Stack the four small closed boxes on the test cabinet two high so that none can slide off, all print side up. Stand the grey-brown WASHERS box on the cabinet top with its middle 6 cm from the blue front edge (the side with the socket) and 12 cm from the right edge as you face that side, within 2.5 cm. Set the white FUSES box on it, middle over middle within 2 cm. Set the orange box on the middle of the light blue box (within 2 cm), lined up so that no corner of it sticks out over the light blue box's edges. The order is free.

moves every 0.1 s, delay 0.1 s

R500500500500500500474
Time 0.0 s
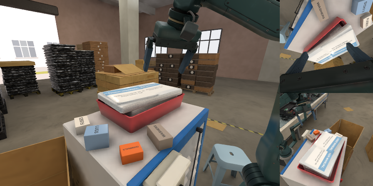C517 R518513350483589542403492478110

R500502499497505500500
R501506497494513501500
R501510495490521502500
R502511493488526503500
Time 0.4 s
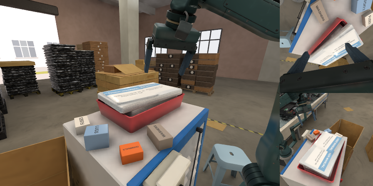C517 R518514349487591539401490491093

R502512492487529503500
R501512492487531503500
R500512492487531503500
R500513492488531504500
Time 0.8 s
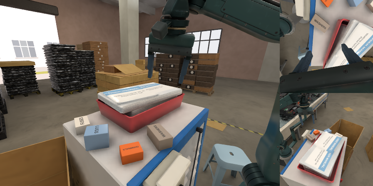C517 R519519346497597524407488536084

R501513493490531504500
R500512493491531504500
R499512493492531504500
R499513494493532504500
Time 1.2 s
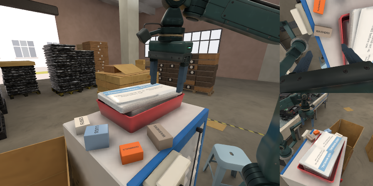C517 R519525343499600510434492575084

R499514494494532505500
R498514495495532505500
R498515495497532506500
R498515496498531508500
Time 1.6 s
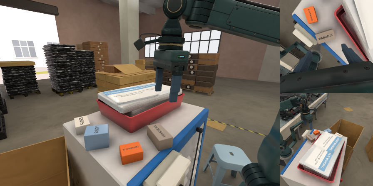C517 R518531340494600503477496597084

R498515497499529509500
R498514498499526508500
R498513498499525508500
R497513497499526509500
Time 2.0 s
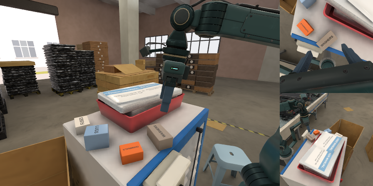C517 R517537339484599506519497598084

R497514497498528510500
R498513498499528508500
R500512499500527506500
R501512499501525503500
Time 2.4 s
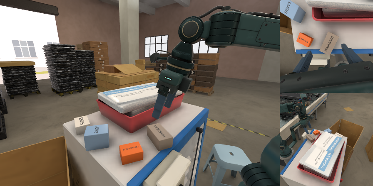C517 R516543338476596513557503582084

R501511499501525502500
R501511499502525501500
R502512500503525500500
R502514501504524498500
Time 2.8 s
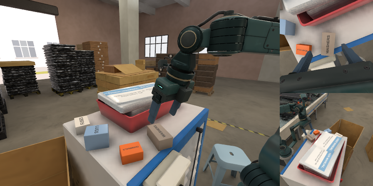C517 R517548338480595524583504556084

R501515502504521498500
R500515503503512499500
R500513503
R500508502
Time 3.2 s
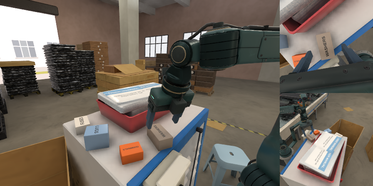C517 R517554339488594532594500535084

hold
hold
hold
R498508502
R496517504
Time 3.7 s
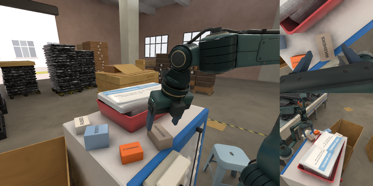C517 R517556339488594532594500535084

R496522505
R497522505
R498520505
R499515504
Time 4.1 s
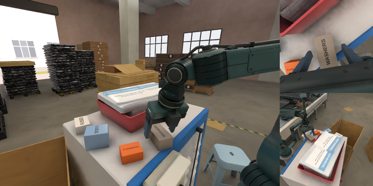C517 R516565341488594532594500535084

R500508502
hold
hold
hold
R499499500500500500460
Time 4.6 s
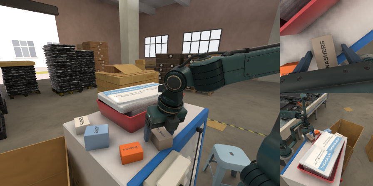C517 R516568342488594532594500535084

R499500500500500500460
R500500500500500500460
hold
R500500500500500500460
R500500500500500500460
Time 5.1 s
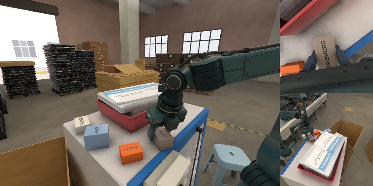C517 R515568342488594532594500535049

R500500500500500500490
R500500500500500500490
R500500500500500500490
hold
hold
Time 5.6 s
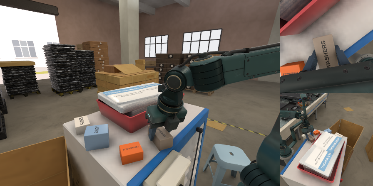C517 R515568342488594532594500535047

hold
R500500500500500500490
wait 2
R502489500
R506478502
R516475512499497500500
R526477524499496500500
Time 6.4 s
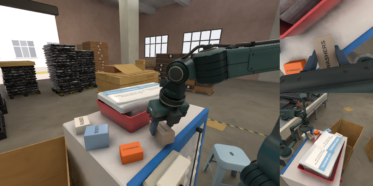C517 R517562343488594532593500536046

R532483531499495500500
R534489533500495499500
R533494532500496499500
R531496530500497499500
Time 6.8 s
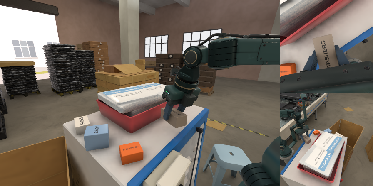C517 R531555356486595529591501542046

R529497529500497499500
R526498527501497499500
R525499527501498499500
R525500528501498499500
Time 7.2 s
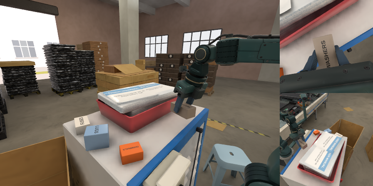C517 R543554368485595528588500547046

R526500529500497499500
R526501530500497500500
R526503534500497500500
R525505537501497500500
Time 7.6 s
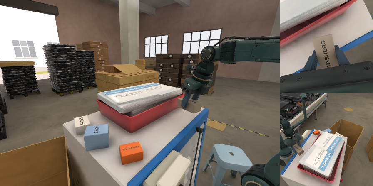C517 R555555382484595527586500551046

R521508536501498500500
R516512532502498501500
R509516522
R503517510501500501500
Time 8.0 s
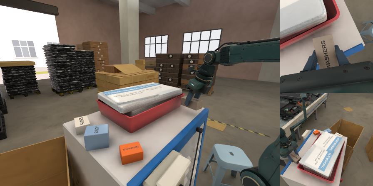C517 R562559395482594528584500554046

R501511503
hold
hold
hold
R499506499
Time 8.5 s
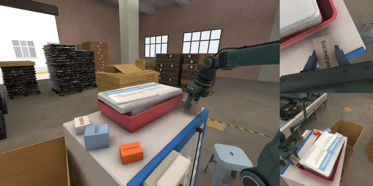C517 R562563396482594529584500553046

R499512499499500500500
R499513499
R500509500
R500505500
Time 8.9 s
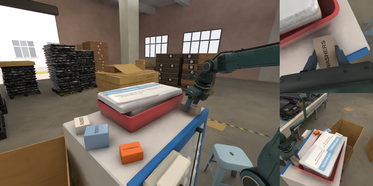C517 R562567396482594528584500554046

hold
hold
R500500500500500499526
hold
hold
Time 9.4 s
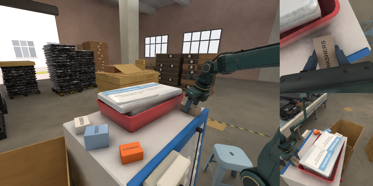C517 R562567396482594529584500554046

hold
hold
hold
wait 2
R503485496500500500512
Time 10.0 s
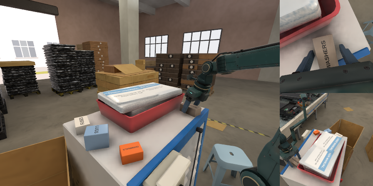C517 R562568396483594528584500554072

R503468492
R495458486501498500500
R483457480501497500500
R471461476502495501500
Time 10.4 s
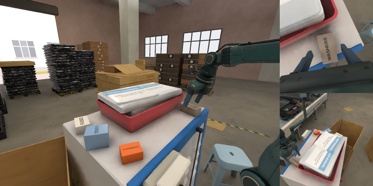C517 R562556393482594529584499554084

R462468475503493502500
R456474475503493503500
R453478475503493503500
R451481476502493503500
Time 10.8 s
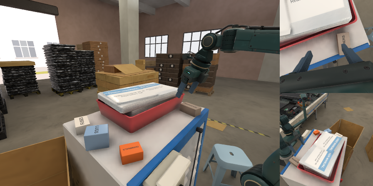C517 R547542382478592531579499561084

R451484477501493503500
R449487479501493503500
R447489479501494503500
R447491480501495502500
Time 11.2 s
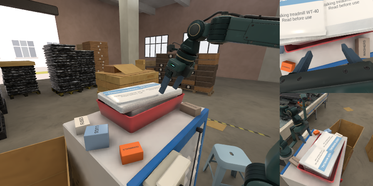C517 R526534372471591531573500569084

R446492480500496502500
R446494481500497501500
R446495482501497501500
R445497482
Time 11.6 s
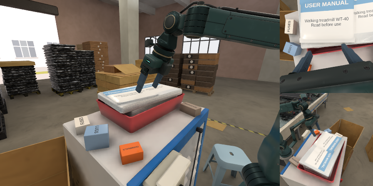C517 R503531364468590530569501573084

R445498483501499502500
R444501484502499502500
R445504486503500502500
R446511489502502502500
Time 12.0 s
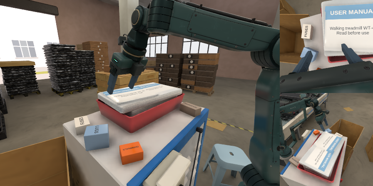C517 R479530357465589531567500574084

R447518491501505502500
R453527497500507500500
R460535503498509499500
R467539506497510499500
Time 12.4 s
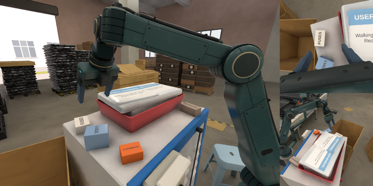C517 R458538353466588535572500570084

R474537508498510498500
R480531508498508498500
R486524506499506499500
R493512504
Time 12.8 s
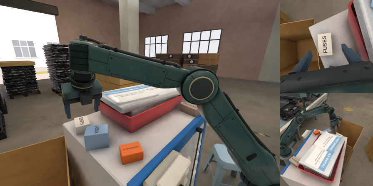C517 R446554356474590535581500559084

R497504501500501500500
hold
hold
R498507503
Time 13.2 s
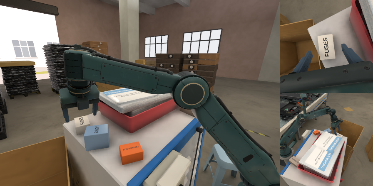C517 R444557357475590536583500556084

R497515506
R496519507
R496519505
R497517504
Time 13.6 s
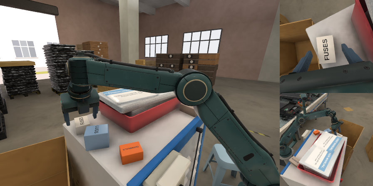C517 R443562359475590536583500556084

R498513504
hold
R499502500
hold
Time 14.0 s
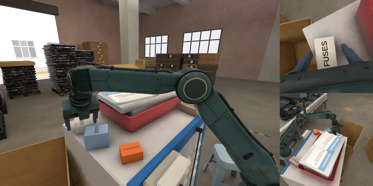C517 R442568361475590536583500556084

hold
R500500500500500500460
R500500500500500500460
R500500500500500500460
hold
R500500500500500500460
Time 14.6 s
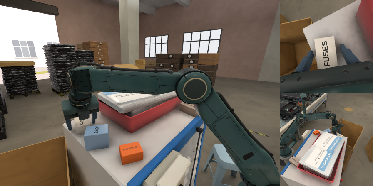C517 R442568360475590536582500557065

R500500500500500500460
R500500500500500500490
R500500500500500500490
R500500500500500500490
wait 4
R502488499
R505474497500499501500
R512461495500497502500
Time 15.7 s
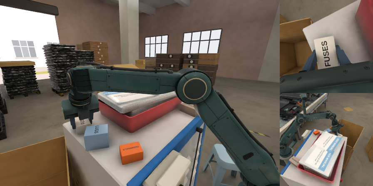C517 R442566360475590536583500557050

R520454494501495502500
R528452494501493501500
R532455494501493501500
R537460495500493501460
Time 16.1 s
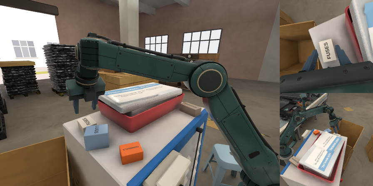C517 R450548358470589535578502562045

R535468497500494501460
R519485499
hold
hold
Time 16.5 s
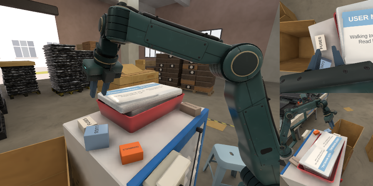C517 R462534356466588533573503568021

R498501499500500500540
R490507496500499499540
R480516493499499498540
R476529495498501497540
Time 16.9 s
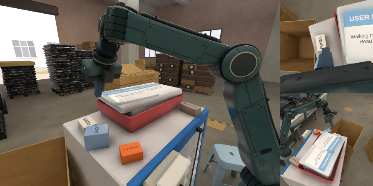C517 R461536356466588532573502569000

R477537499497502495540
R483537503496503495540
R489533505496503496540
R494524506498501498526
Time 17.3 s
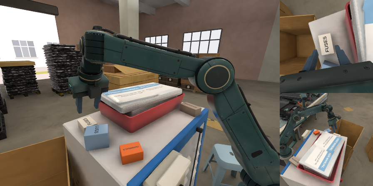C517 R452550355473592529574500567057

R496515504
R498506501500500500500
hold
R500500500
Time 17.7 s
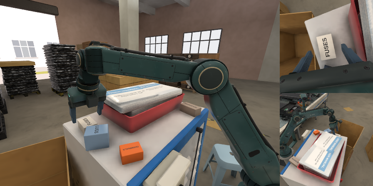C517 R450557357475593528575500566083

hold
R500501500
R499508502
R498515504
R497519505
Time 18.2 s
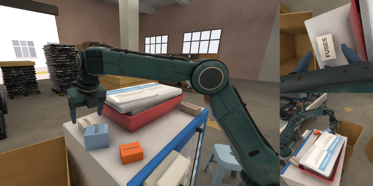C517 R450558357475593528575500566083

R496519505
R496517504
R497513502
R499507501
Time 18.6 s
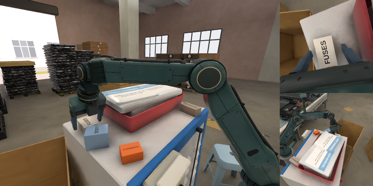C517 R448566359475593528575500566083

hold
hold
hold
R499500500500500500460
R499500500500500500460
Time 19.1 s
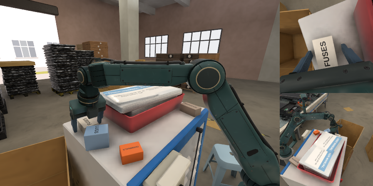C517 R448568359475593528575500566083

R500500500500500500460
R500500500500500500460
R500500500500500500460
R500500500500500500490
